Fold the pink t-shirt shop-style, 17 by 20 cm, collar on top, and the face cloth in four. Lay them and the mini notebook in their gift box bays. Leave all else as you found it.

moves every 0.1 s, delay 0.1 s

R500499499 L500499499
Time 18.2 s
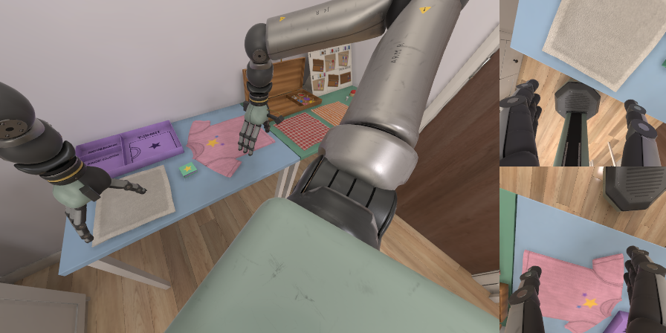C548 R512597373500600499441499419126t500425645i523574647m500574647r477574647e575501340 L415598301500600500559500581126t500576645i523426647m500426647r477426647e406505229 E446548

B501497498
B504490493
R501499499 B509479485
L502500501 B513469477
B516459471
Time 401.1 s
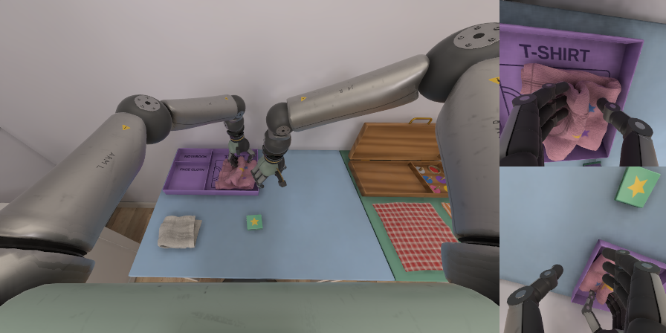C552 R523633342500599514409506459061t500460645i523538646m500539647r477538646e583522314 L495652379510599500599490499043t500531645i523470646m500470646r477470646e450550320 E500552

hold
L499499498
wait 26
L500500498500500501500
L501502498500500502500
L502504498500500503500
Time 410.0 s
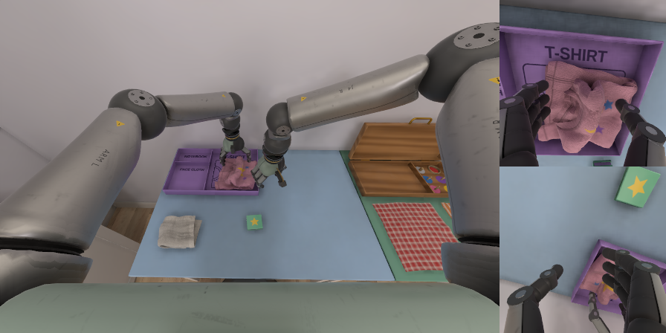C552 R523633342500599514409506459061t500460645i523538646m500539647r477538646e583522314 L487649378504600500600496499100t500560645i523442647m500442647r477443646e446546320 E500552

L492496498500500493500t500490500i500511500m500511500r500512500
L490496498500500492500i500511500m500512500r500512500
L490495498500500492500t500494500i500511500m500512500r500512500
L490494498500500492500t500494500i500512500m500512500r500512500
L490494498500500491500t500493500i500512500m500512500r500512500
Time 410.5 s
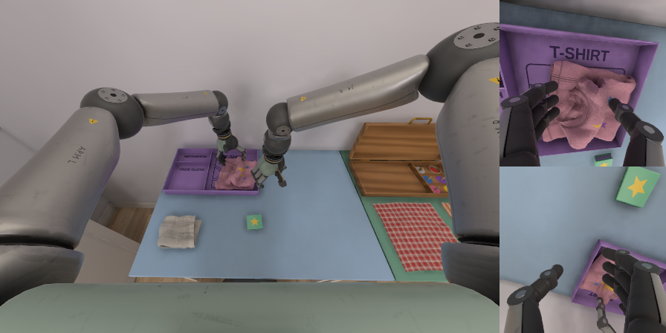C552 R523633342500599514409506459061t500460645i523538646m500539647r477538646e584522314 L483647378517599500599483499073t500549645i523458647m500458647r477459646e432546319 E500552

L490495498500500491500t500492500i500512500m500512500r500512500
L490495498500500491500t500491500i500512500m500512500r500511500
L490494498500500491500t500490500i500505500m500505500r500505500
L490494498500500491500t500489500i500506500m500505500r500505500
L490495498500500492500t500488500i500504500m500503500
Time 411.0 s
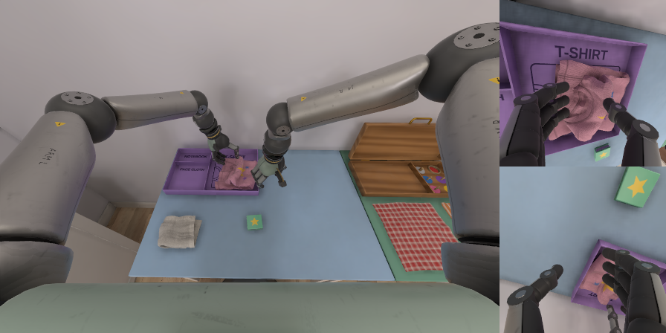C552 R523633342500599514409506459061t500460645i523538646m500539647r477538646e584522314 L478645378533594500594467499048t500538645i523472647m500473647r477474646e419547316 E500552

L491495498500500493500t500494500i500502500m500501500r500501500
L494496498500500494500t500492498i500506499m500506499r500505499
L495497498500500496500t500498500i500501500m500501500r500501500
L497498498500500498500t500496500
Lt500494499i500502499m500502499r500502500
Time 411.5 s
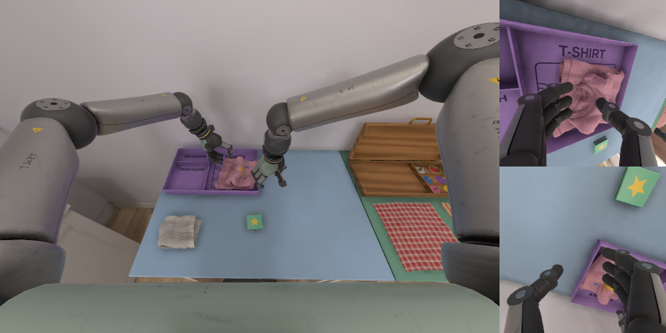C552 R523633342500599514409506459061t500460645i523538646m500539647r477538646e584522314 L475643378543590500590457499034t500529644i523477647m500477646r477477646e413548314 E500552

Lt500500501i500499500m500499500r500499500
L501499499t500499500
hold
Lt500499500
hold
L501499499
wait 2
L503502499t500501500i500498500m500499500r500498500
L505505499500500501500t500502500m500498500
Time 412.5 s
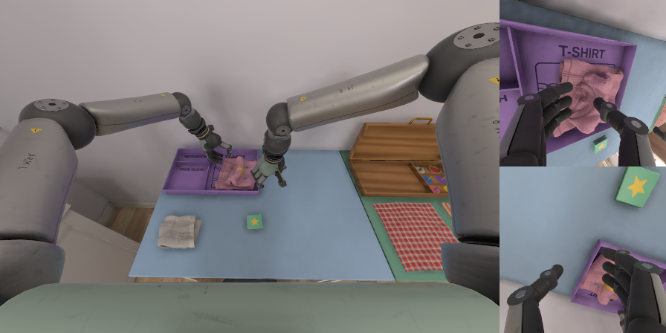C552 R523633342500599514409506459061t500460645i523538646m500539647r477538646e584522314 L475643378543590500590457499032t500526645i523476647m500476646r477476646e413548314 E500552

L507509499500500503500
L509512500500500504500
L511514499500500504500
L511514499500500504500
L511514500500500504500
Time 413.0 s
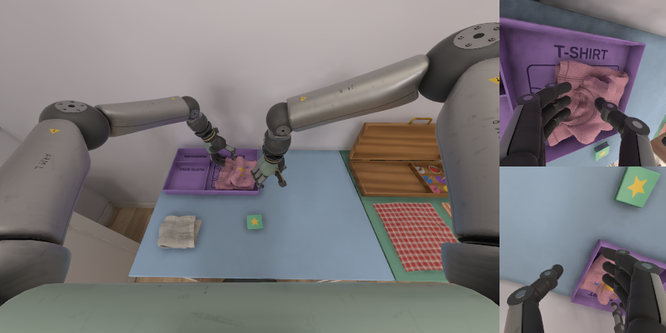C552 R523633342500599514409506459061t500460645i523538646m500539647r477538646e584522314 L479650378538592499592462499036t500528645i523474647m500474646r477474646e420551316 E500552

L511512501501500503500
L509509500501500502500
L506506499
L503503499500500501500
hold
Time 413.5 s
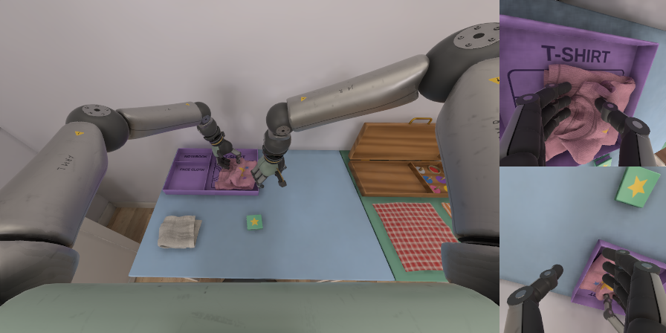C552 R523633342500599514409506459061t500460645i523538646m500539647r477538646e584522314 L483655379534594500594466499036t500528645i523474647m500474646r477474646e426554318 E500552

hold
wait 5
Lt500497500i500503500m500503500r500502500
L501500498t500495500i500505500m500505500r500504500
L501501498500500501500
Lt500495500i500505500m500505500r500504500
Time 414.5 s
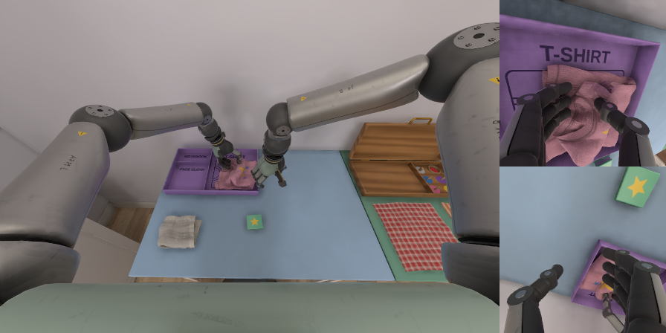C552 R523633342500599514409506459061t500460645i523538646m500539647r477538646e584522314 L484655379534594500594466499030t500525645i523477647m500477646r477477646e427554318 E500552

L501500499500500501500t500495500i500505500m500505500r500504500
L501500499t500495500i500505500m500505500r500504500
L501500499500500501500t500495500i500505500m500505500r500504500
Lt500495500i500505500m500505500r500504500
L501500498500500501500t500495500i500505500m500505500r500504500
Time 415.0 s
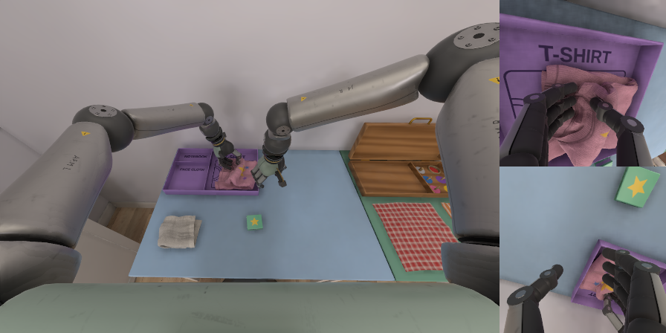C552 R523633342500599514409506459061t500460645i523538646m500539647r477538646e584522314 L484656379532595499595468499017t500519645i523484647m500483647r477482646e428554318 E500552

L501501498t500495500i500505500m500505500r500504500
L501501499500500501500t500495500i500505500m500505500r500504500
Lt500495500i500505500m500505500r500504500
Lt500495500i500505500m500505500r500504500
Lt500495500i500505500m500505500r500504500
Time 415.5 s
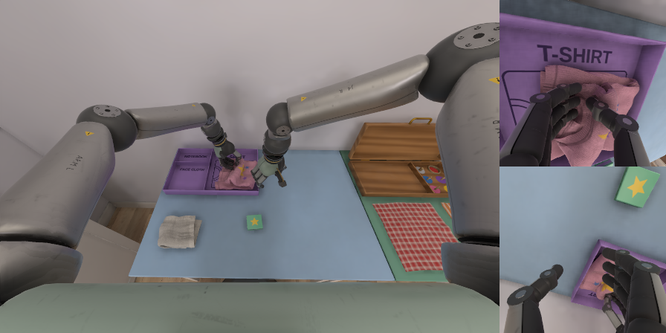C552 R523633342500599514409506459061t500460645i523538646m500539647r477538646e584522314 L484657379531595499595469499005t500513645i523491647m500490647r477488646e429554319 E500552

Lt500495500i500505500m500505500r500504501
Lt500495500i500506500m500506500r500504501
Lt500495500i500506500m500506500r500505500
Lt500494500m500506500r500506500
Lt500494500m500505499r500506500
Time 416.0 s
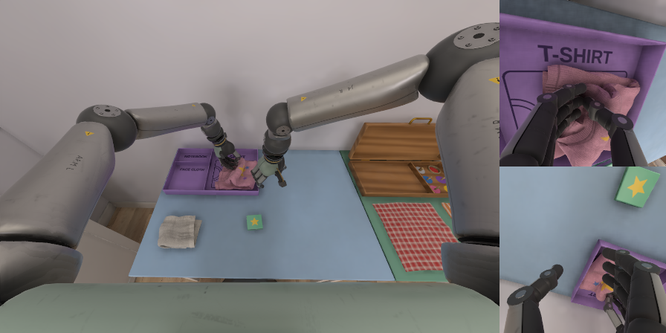C552 R523633342500599514409506459061t500460645i523538646m500539647r477538646e584522314 L484657379531595499595469499000t500508646i523498647m500495648r477493647e429554318 E500552

Lr500506499
Lt500491496i500504498m500510496r500504498
Lt500481490i500508496m500515493r500508496
Lt500473483i500513493m500520490r500511494
Lt500473482m500521489r500511494
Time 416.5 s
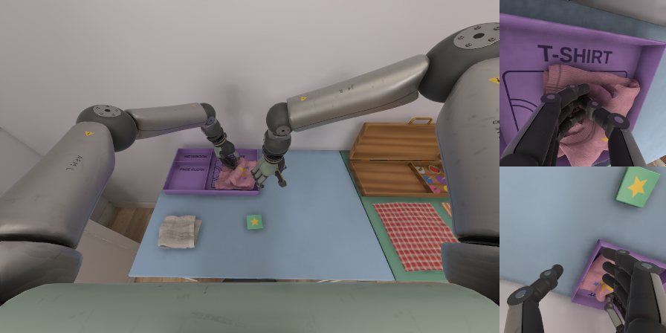C552 R523633342500599514409506459061t500460645i523538646m500539647r477538646e584522314 L484657379531595499595469499000t500504645i523504645m500492649r477502645e429554319 E500552

Lt500476484m500523489r500507496
hold
hold
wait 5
L500498499501500501500t500485489i500496501m500520491r500496501
L499496500502500502500t500503498i500484505m500503497r500482505
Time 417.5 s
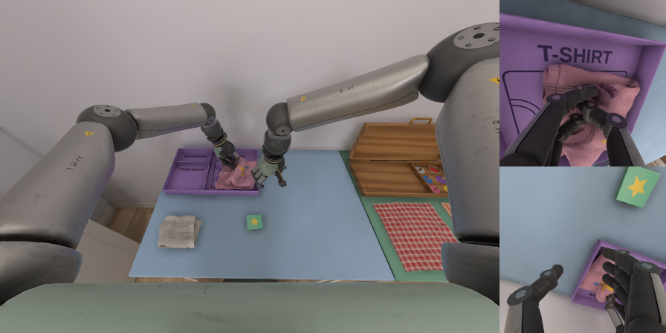C552 R523633342500599514409506459061t500460645i523538646m500539647r477538646e584522314 L484657379531595499595469499000t500498643i523513640m500489650r477510640e429554319 E500552

L499493500503499503500t500522502i500465507m500490497r500473506
L500492501503499503500t500528503i500462506m500486498r500470506
L501493502504500503500m500488499r500479503
L501494503504500503500t500520501m500488499r500483501
L502495503504499504500
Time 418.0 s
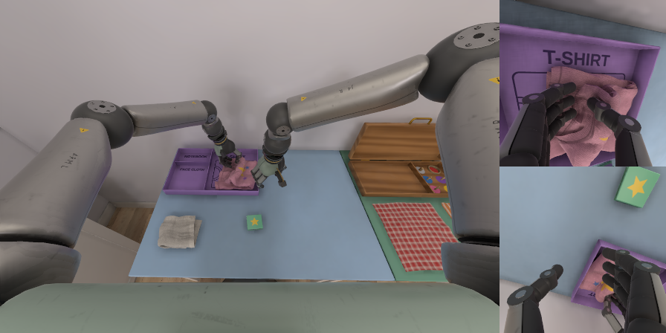C552 R523633342500599514409506459061t500460645i523538646m500539647r477538646e584522314 L484654380526596504596474498023t500519645i523477647m500478648r477481647e428551319 E500552

L503496502503499504500t500507500
L503497501503500503500
L501498501
L501499500
hold
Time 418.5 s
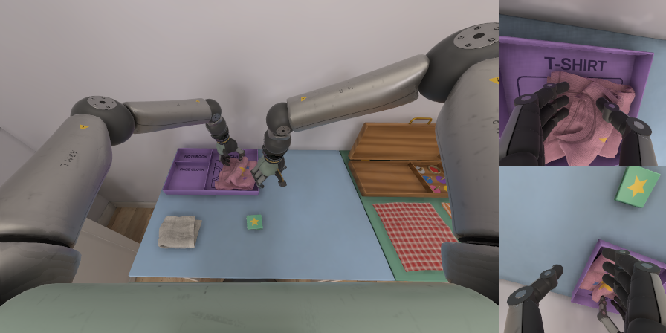C552 R523633342500599514409506459061t500460645i523538646m500539647r477538646e583522314 L485653382521597510598479498041t500530645i523471647m500471647r477471647e430550319 E500552

L500499499
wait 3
L501499499500502501500t500503500i500498499m500498500r500498500
L503499498500504502500
L504499498500506503500
L504499498500508503500i500499500
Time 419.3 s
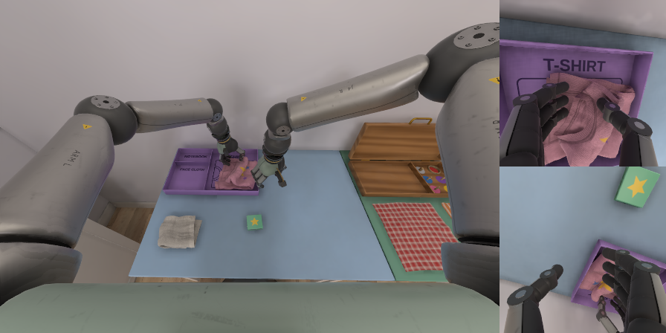C552 R523633342500599514409506459061t500460645i523538646m500539647r477538646e584522314 L486653382520598509598481494044t500532645i523470646m500470647r477470647e433549319 E500552

L504500498500509503500
L504501498500510504500
L503502498500510504500
L502503499500510504500
L500505499499508504500
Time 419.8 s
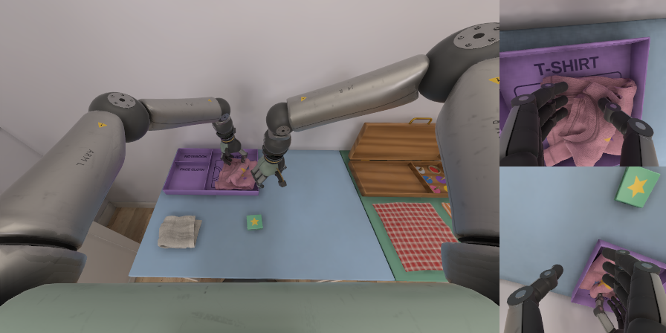C552 R523633342500599514409506459061t500460645i523538646m500539647r477538646e583522314 L487654381514599506596487476045t500533645i523469646m500469647r477469647e441548320 E500552

L499507499499505503500
L500508498500504502500
L499507498500503502500
hold
hold
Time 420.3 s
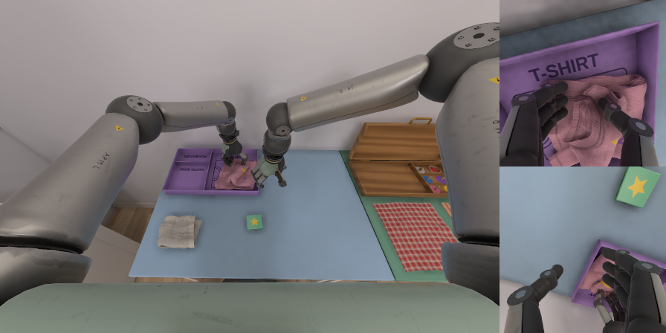C552 R523633342500599514409506459061t500460645i523538646m500539647r477538646e583522314 L487657382510599503594491468046t500533645i523469646m500469647r477469647e446550320 E500552

hold
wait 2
L500501498500500498500t500498500i500502500m500502500r500502500
L501501498500500497500t500495500i500505500m500505500r500505500
L501501498500500497500
L501501498500500496500t500495500i500505500m500505500r500505500
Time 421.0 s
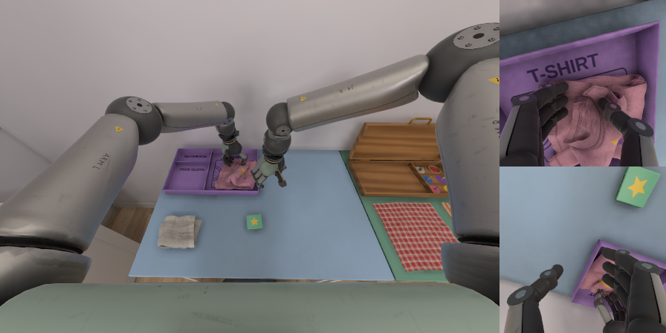C552 R523633342500599514409506459061t500460645i523538646m500539647r477538646e583522314 L488657382513599503594488468041t500531645i523472646m500472647r477472647e444551320 E500552

L501501498500500496500t500495500i500505500m500505500r500505500
L501501498500500496500t500495500i500505500m500505500r500505500
L501501497500500496500t500495500i500505500m500505500r500505500
L502501497500500496500t500495500i500505500m500505500r500505500
L502501498499500496500t500495500i500505500m500505500r500505500
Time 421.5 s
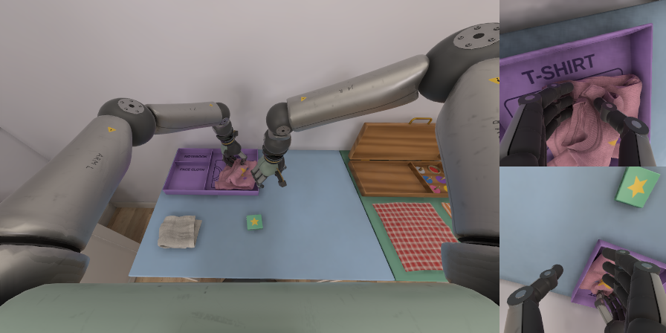C552 R523633342500599514409506459061t500460645i523538646m500539647r477538646e583522314 L488657381520598503593482468029t500525645i523479646m500478647r477478646e439551320 E500552

L502501498499500496500t500495500i500505500m500505500r500505500
L501501498499500496500t500495500i500505500m500505500r500504500
L501501497499500496500t500495500i500505500m500505500r500504500
Lt500495500i500505500m500506500r500504500
Lt500495500i500505500m500506500r500504501
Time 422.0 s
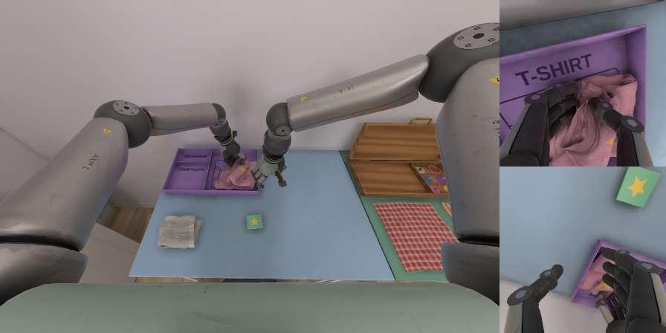C552 R523633342500599514409506459061t500460645i523538646m500539647r477538646e584522314 L489658381527596501591475468017t500519645i523485647m500485647r477484646e437553320 E500552

Lt500495500i500505500m500506500r500504501
Lt500495500i500505500m500506499r500504500
Lt500494500i500505500m500507500r500505500
Lt500494500i500505500r500506500
Lt500496500i500506500m500507500
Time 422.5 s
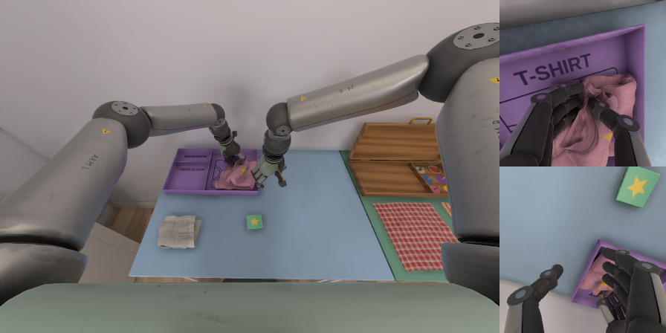C552 R523633342500599514409506459061t500460645i523538646m500539647r477538646e584522314 L489658381527596501591475468008t500515646i523491647m500490647r477488647e437553320 E500552

Lt500499499i500506500m500508499r500506500
Li500507499m500509498r500506499
Li500506499m500504498r500506500
Lt500496498i500502499m500505498r500504499
Lt500485494i500506497m500509496r500505497
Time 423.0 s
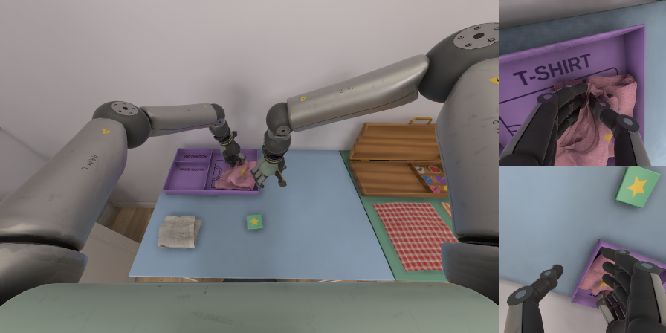C552 R523633342500599514409506459061t500460645i523538646m500539647r477538646e584522314 L489658381527596501591475468005t500517646i523497647m500494648r477495647e437553320 E500552

Lt500476489i500511494m500515493r500509494
Lt500470484i500514492m500518491r500512493
Lt500472485
Li500511494
hold
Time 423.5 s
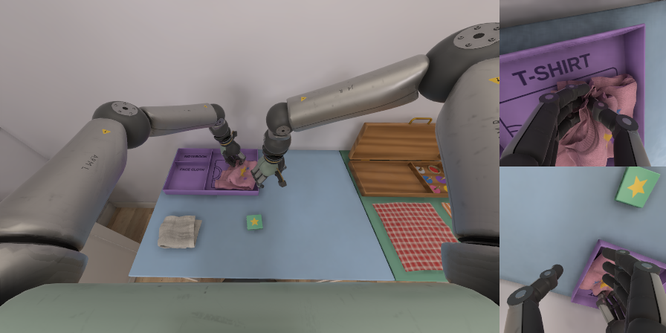C552 R523633342500599514409506459061t500460645i523538646m500539647r477538646e583522314 L489658381527596501591475468003t500513645i523502644m500493648r477501644e437553320 E500552

hold
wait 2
L499500499500500501500t500476487i500506497m500517492r500505497
L498500500500500503500t500490494i500492501m500503496r500492501
L498500500500500504500t500511499i500474503m500484499r500476503
L497500500501500505500t500521500i500468502m500477499r500470503
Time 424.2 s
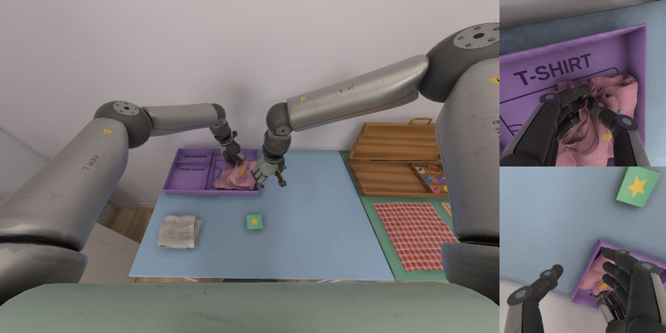C552 R523633342500599514409506459061t500460645i523538646m500539647r477538646e584522314 L489658381525597501592477468003t500512644i523499645m500491648r477498644e439552320 E500552

L496499500501500505500t500525501i500471501m500477499r500474502
L496499500500500504500t500524501m500477499r500479501
L496500500500500504500t500518500i500492500m500482499r500483500
L496500501500500505500t500513499m500486499r500486500
L494501501500499505500m500490499r500488500
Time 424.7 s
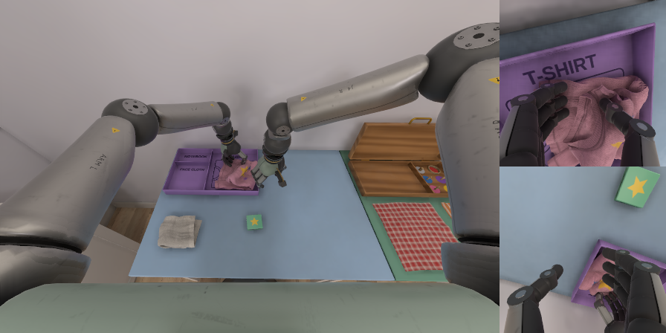C552 R523633342500599514409506459061t500460645i523538646m500539647r477538646e583522314 L487658382517599502593485468057t500539645i523467647m500464646r477468646e444551320 E500552

L495500501500500504500t500497500i500502500m500500501r500501501
Lt500484499i500506499m500510501r500510500
Lt500473496i500511498m500516500r500516499
Lt500470493i500513497m500517498r500517497
Lt500479495i500511498m500513498
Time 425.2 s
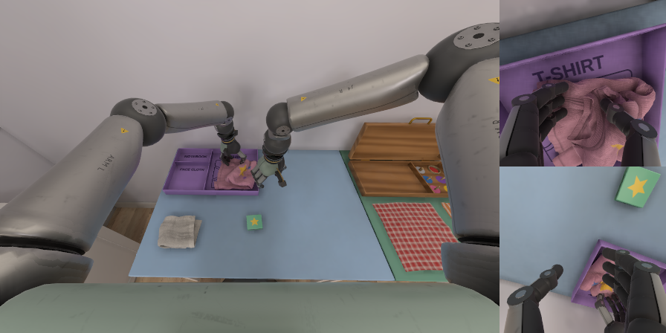C552 R523633342500599514409506459061t500460645i523538646m500539647r477538646e583522314 L486658383512599501594489468040t500527643i523474646m500470646r477474646e446551320 E500552

Lt500492498m500508499r500508499
Lt500501502i500504501m500504501r500504501
Lt500505503
Lt500505503r500501501
Lt500504503i500500501r500500501
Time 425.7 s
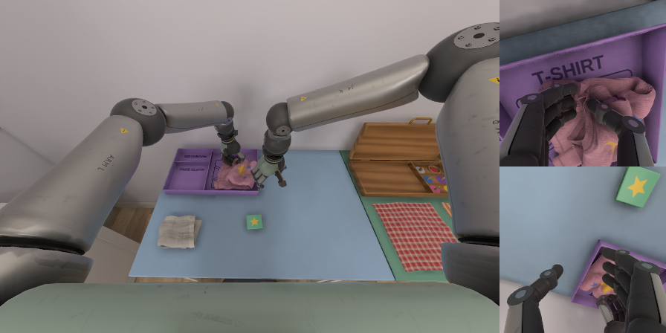C552 R523633342500599514409506459061t500460645i523538646m500539647r477538646e583522314 L486658383512599501594489468019t500517641i523483645m500480645r477484645e446551320 E500552

Lt500504502
Lm500500501
hold
Lt500502501
Lt500502501
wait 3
Li500500501
hold
L500499498500500503500
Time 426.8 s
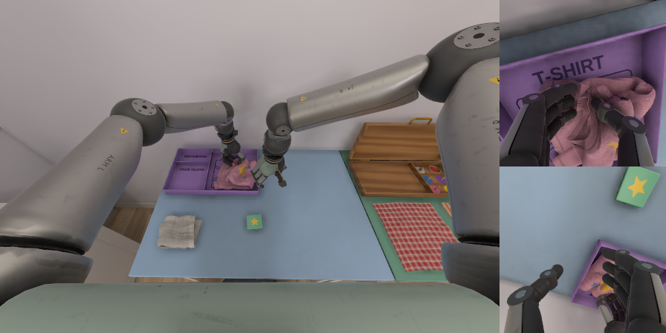C552 R523633342500599514409506459061t500460645i523538646m500539647r477538646e583522314 L486658383512599501594489468024t500522644i523482646m500480646r477484646e446551320 E500552

L501498498500499507500
L502497499501499510500
L502496498501500511500
L502496498500500510500
L502496498500500510500
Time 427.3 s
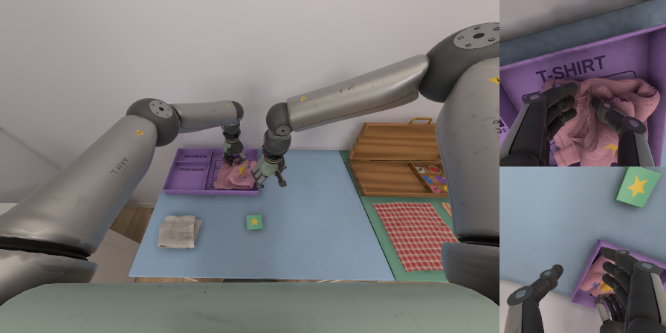C552 R523633342500599514409506459061t500460645i523538646m500539647r477538646e583522314 L486657383498600502595503468024t500522644i523482647m500480647r477484646e459552319 E500552

L501498498500500507500
L500498498500500503500i500497500r500496501
L499499498t500504501i500494500m500496500r500492501
Lt500507501i500491500m500493500r500489501
Lt500510500i500489500m500490500r500488500
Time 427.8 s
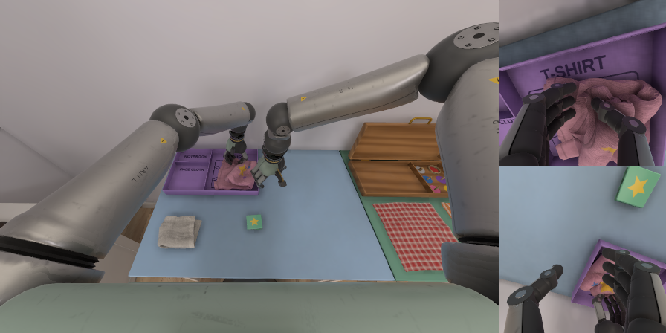C552 R523633342500599514409506459061t500460645i523538646m500539647r477538646e583522314 L487656383489599502594511468027t500523645i523479647m500478647r477480647e465553318 E500552

Lt500512500i500489500m500490500r500489500
Lt500511500
L498499497t500509500
Lt500507500
hold
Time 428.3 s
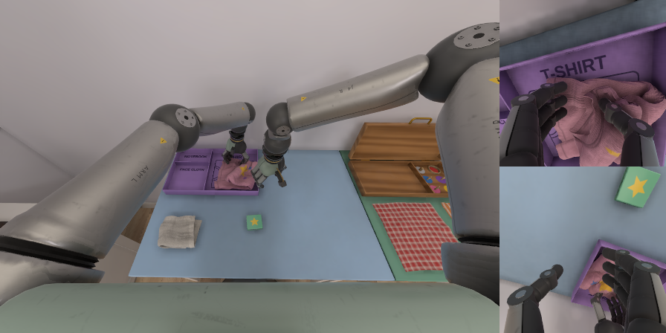C552 R523633342500599514409506459061t500460645i523538646m500539647r477538646e583522314 L486656383489599502594511468050t500536645i523467647m500468647r477468647e464553318 E500552

L499499498
hold
Lt500501500
Lt500499500
hold
Lt500498500
Lt500498500
L500499498t500497500i500504500m500503500r500504500
L501499498t500495500i500505500m500505500r500505500
L501499498t500495500i500505500r500505500
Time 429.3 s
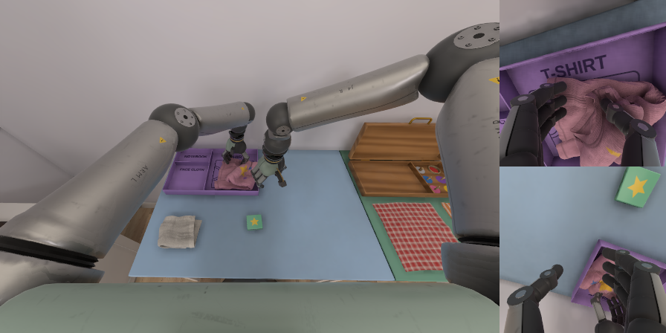C552 R523633342500599514409506459061t500460645i523538646m500539647r477538646e583522314 L487656383489599502594511468048t500535645i523469647m500469647r477470647e465553318 E500552

L501499498500500499500t500495500i500506500m500505500r500506500
L501500498t500495500i500506500m500505500r500506500
L501500498500500499500t500495500i500506500m500505500r500506500
L502499498t500495500i500506500m500505500r500506500
L501499498501500499500t500495500i500506500m500505500r500506500
